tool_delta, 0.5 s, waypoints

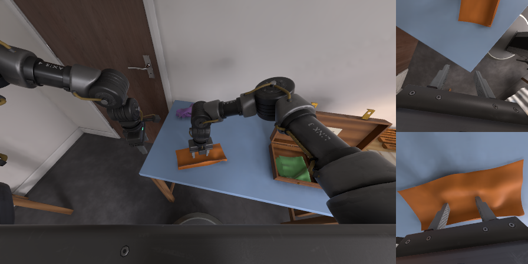R 12 628 344, 0 100 0, 98 0 18, 61. L -235 494 317, 0 100 0, 17 0 -98, 57. Base. Head 0 52. Camera 646, 0 78 62, 100 0 0

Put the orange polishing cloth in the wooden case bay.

R500500508500500500500 L500500500 E500500
